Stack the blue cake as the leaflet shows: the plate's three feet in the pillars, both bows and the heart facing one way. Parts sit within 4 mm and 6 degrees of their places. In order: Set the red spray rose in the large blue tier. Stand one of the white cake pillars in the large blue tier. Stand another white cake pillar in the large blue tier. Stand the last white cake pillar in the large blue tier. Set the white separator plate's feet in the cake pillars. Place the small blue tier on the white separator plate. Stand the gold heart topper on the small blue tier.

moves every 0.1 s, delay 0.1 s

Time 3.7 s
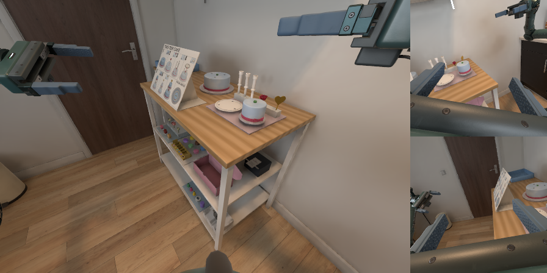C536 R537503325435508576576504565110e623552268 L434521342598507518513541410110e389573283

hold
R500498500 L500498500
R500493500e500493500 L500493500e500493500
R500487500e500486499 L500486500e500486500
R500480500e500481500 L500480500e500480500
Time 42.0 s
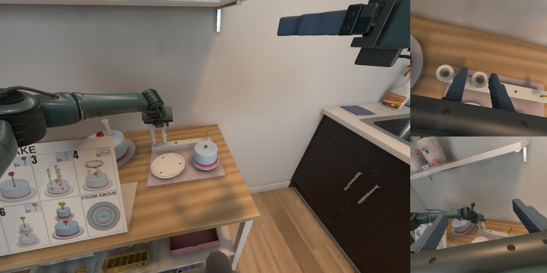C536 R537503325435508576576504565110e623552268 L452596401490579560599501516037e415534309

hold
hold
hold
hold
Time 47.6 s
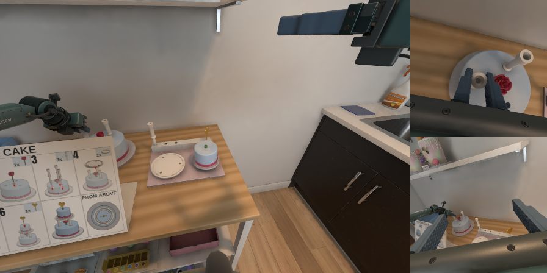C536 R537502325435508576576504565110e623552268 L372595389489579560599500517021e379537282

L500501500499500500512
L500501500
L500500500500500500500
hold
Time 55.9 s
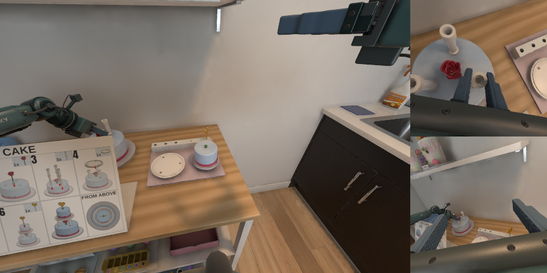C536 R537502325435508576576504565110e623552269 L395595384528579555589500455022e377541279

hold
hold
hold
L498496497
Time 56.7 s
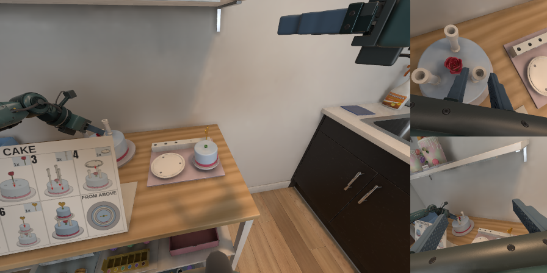C536 R537502325435508576576504565110e623552269 L395589380528579555590500455025e375539275

L531489507501504505500
L542489510502507508500
L547489510502510512500
L549490508503511514500
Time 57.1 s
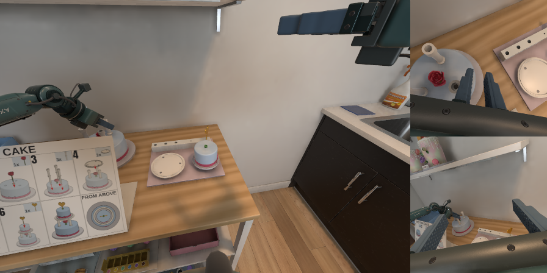C536 R537502325435508576576504565110e623552269 L411585384524581554584511447019e379536281

L550490504503512515500e515486518
L549492498504512515500e515484517
L549494493504512515500
L547499486503512515500
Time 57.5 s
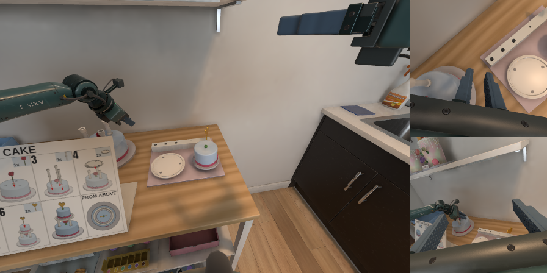C536 R537503325435508576576504565110e623552268 L432581383515582556568532434019e385530288

L544503479503512515500
L539509473503513514500
L534515468503513514500
L529521465503512515500
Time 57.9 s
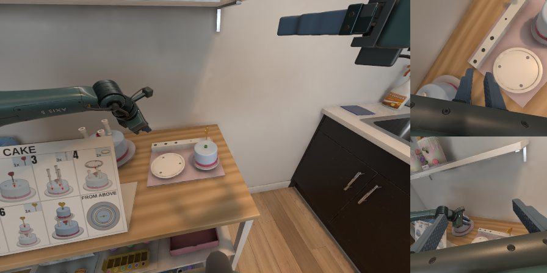C536 R537503325435508576576504565110e623552268 L447584374508582557549546426019e388528290

L524526464503512515500e506499506
L519530464503512514500e507502507
L516532464503512514500e507505508
L512535465503511514500
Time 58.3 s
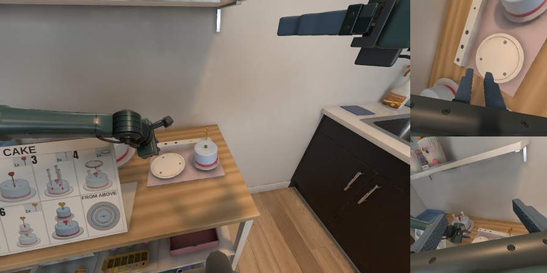C536 R537503325435508576576504565110e623552268 L457597356501579561520560422019e391529294

L510537466502510513500
L508535471501507509500
L505529480501504504500
L502522491
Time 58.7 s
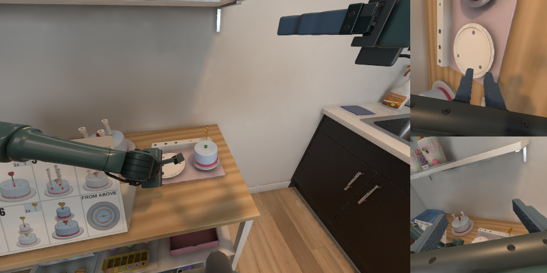C536 R537502325435508576576504565110e623552268 L461611344497577564503564423019e395536298

L500517502
L500510506499500501500
L500504504
L500501501500500500500
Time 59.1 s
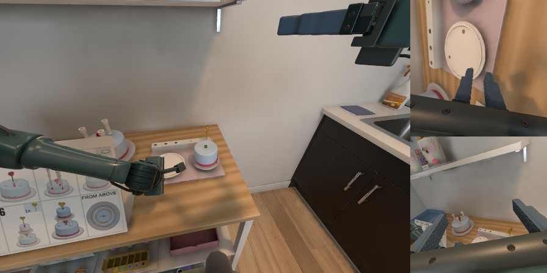C536 R537502325435508576576504565110e623552268 L461616345496577563502563423019e397538299

hold
hold
L500507505e504500503
L500515509
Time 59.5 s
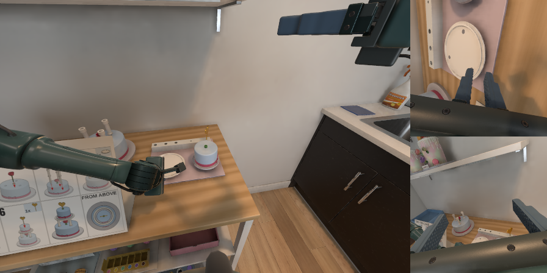C536 R537502325435508576576504565110e623552269 L461617346497577564503564423019e397539300

L500520513
L499520514500500499500
L499516512
L499512509
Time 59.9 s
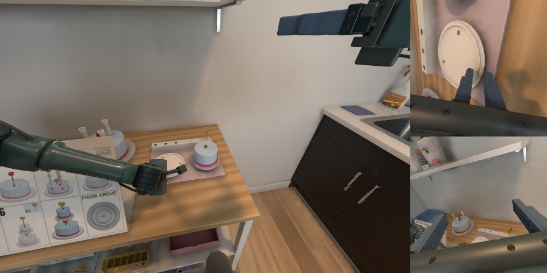C536 R537503325435508576576504565110e623552268 L461625350497577564503564423019e399542301

L500507506
hold
hold
L500500500500500500480
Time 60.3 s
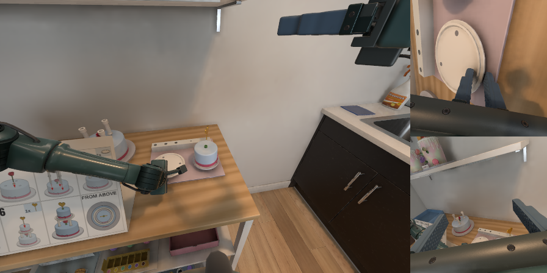C536 R537502325435508576576504565110e623552268 L461627352497577564503564423019e400544302

hold
hold
L500501500
hold
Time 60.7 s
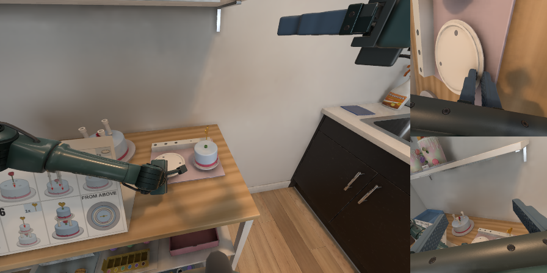C536 R537502325435508576576504565110e623552268 L461627353497577564503564423011e400544302

hold
hold
L500492500
L499484502
L495478508500498500500
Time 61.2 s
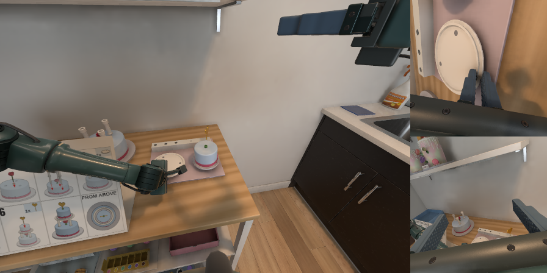C536 R537503325435508576576504565110e623552268 L461626352497577563503564423010e400544302

L491475514501495500500e498484498
L486471520501490500500e500482499
L482468523500485500500e502483500
L480468523500482500500e504484501
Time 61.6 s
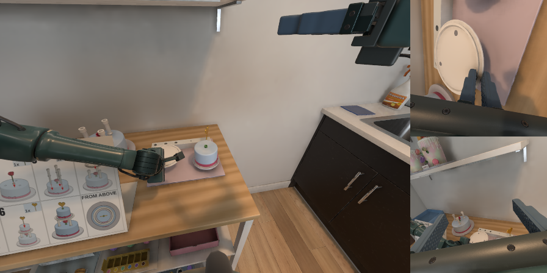C536 R537502325435508576576504565110e623552269 L457616358492577563509564424010e399537301

L480470521501481501500
L479472520501481501500
L478473519500481500500
L477473519500481500500
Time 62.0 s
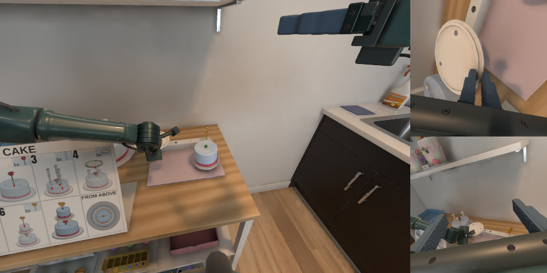C536 R537502325435508576576504565110e623552268 L448603367475577559529564429010e401531302

L475473518501481500500
L473474517501482500500
L472475516501482500500
L470477514500481501500
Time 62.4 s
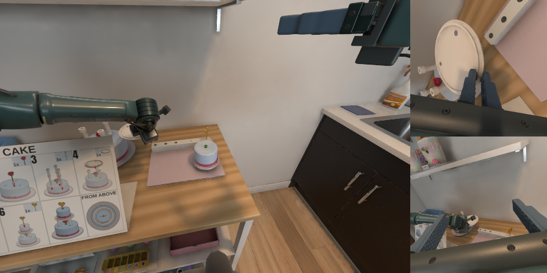C536 R537502325435508576576504565110e623552269 L438591375460577550548564440010e403528302

L469479512500481501500
L466481510500481500500
L464483508501481500500
L462486504501482501500
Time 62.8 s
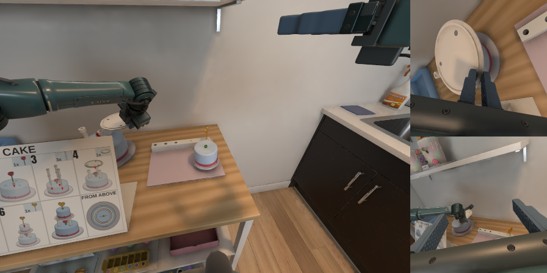C536 R537502325435508576576504565110e623552268 L424582381447577536563564456010e406526304

L461490501500482501500
L457493497500483501500
L457497495500486500500
L465499495501491500500e491499495
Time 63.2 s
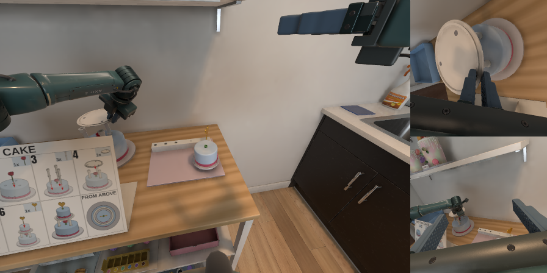C536 R537502325435508576576504565110e622552268 L405577381439577519573564477010e405526303

L477500496
L490499498500499501500
hold
hold
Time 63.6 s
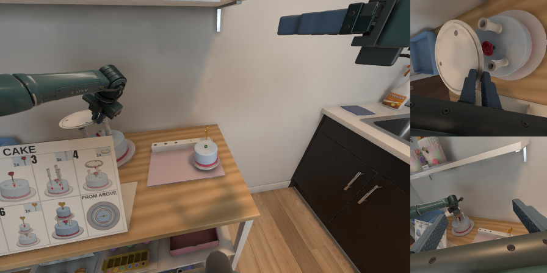C536 R537502325435508576576504565110e623552269 L396577380438577516574564481010e403526302

L500500500
L500501501
L504507507
L509513513501500501500
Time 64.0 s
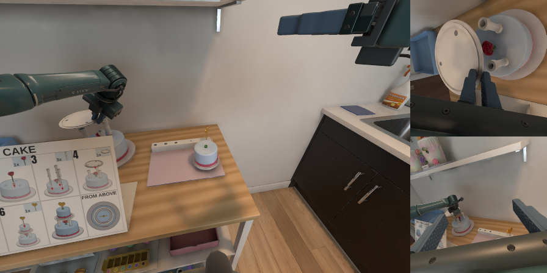C536 R537502325435508576576504565110e623552268 L396577380437576516574564481010e403526302

L510515514
L508515512
L505513507
L502510503
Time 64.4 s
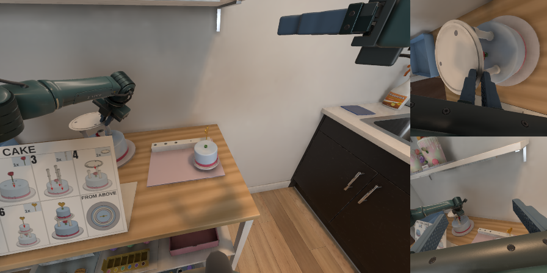C536 R537502325435508576576504565110e623552268 L400584386437576516574565482010e410530306

L500509501
L500509500
L500509500
L500508500
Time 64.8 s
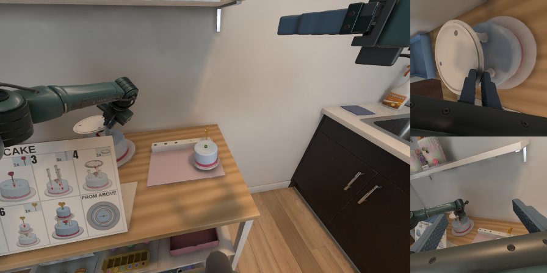C536 R537502325435508576576504565110e623552268 L401588386437576517574565482010e411533307

L500505500500499500500
hold
hold
hold
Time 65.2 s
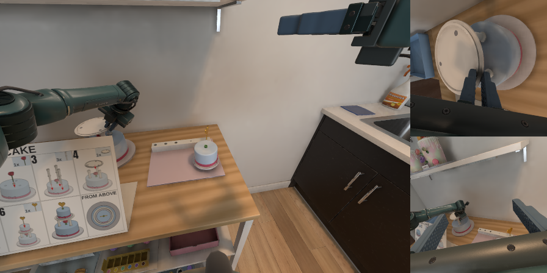C536 R537502325435508576576504565110e623552268 L401590387437576516574565482010e411534308

L500501500500500500511
hold
hold
hold
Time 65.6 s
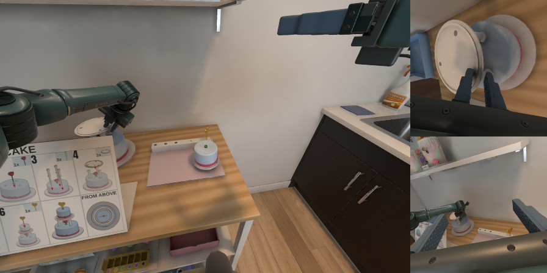C536 R537502325435508576576504565110e623552268 L401590386437576516574565482021e411534308

L503495499
L509488497
L515485496500500500540
L517489497500500500540
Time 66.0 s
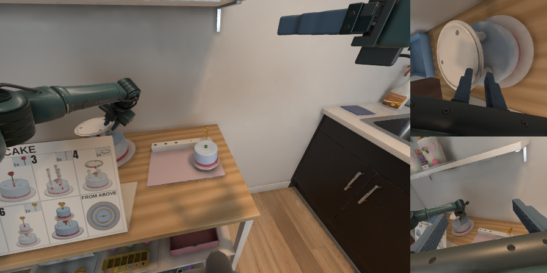C536 R537502325435508576576504565110e623552269 L404586385437576516574565482021e412532307

L524493496502499499540
L535496494504496498540
L544498492507493496540
L548500492510490495540
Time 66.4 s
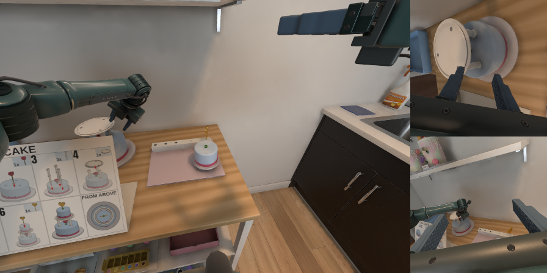C536 R537502325435508576576504565110e623552269 L416584383438576517576564488052e414530308

L548501492511488494540
L547503492512488493540
L546504492512488493535
L547505492512488494500
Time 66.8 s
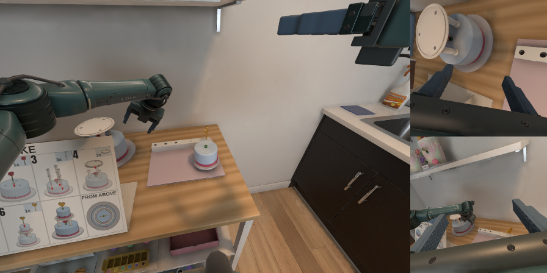C536 R537502325435508576576504565110e623552268 L436585380442579520581557512088e420530310

L547505492512488494500
L547505493512487493500e524501505
L546506493512487493500
L546506493513488494500
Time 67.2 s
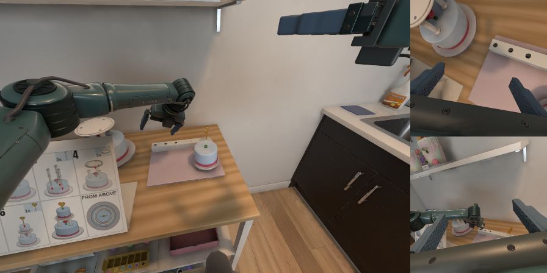C536 R537502325435508576576504565110e623552269 L459587376446580525581543539110e432531313

L546507492513488494500
L547507492512488493500
L546507492512488493500
L546507492512488493500
